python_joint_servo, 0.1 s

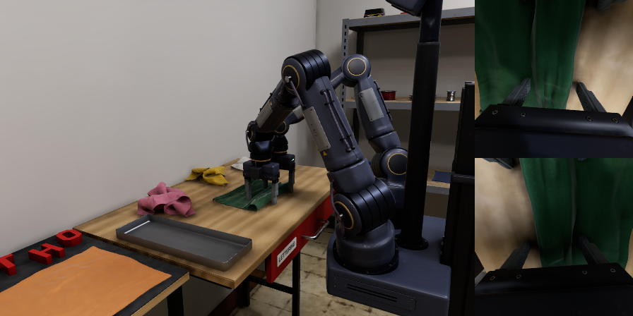R joints -27 29 -3 105 -20 56 -53, 415 -78 816, 0 0 -100, 100 -1 0, 89. L joints -35 32 -9 103 -16 56 -53, 415 48 815, 0 0 -100, -100 0 0, 84. Torso joints 358. Base. Camera -106 1013 1219, 52 -82 -24, -85 -53 -3
right.servo_j([-0.471, 0.500, -0.059, 1.834, -0.348, 0.980, -0.929])
right.gripper.move(0.089)
left.servo_j([-0.616, 0.557, -0.162, 1.794, -0.277, 0.975, -0.923])
left.gripper.move(0.084)
torso.move(0.358)
base.move(0.000, 0.000, 0.000)

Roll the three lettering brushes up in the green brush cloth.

right.servo_j([-0.474, 0.495, -0.058, 1.844, -0.348, 0.978, -0.924])
right.gripper.move(0.084)
left.servo_j([-0.619, 0.552, -0.161, 1.801, -0.277, 0.975, -0.918])
left.gripper.move(0.081)
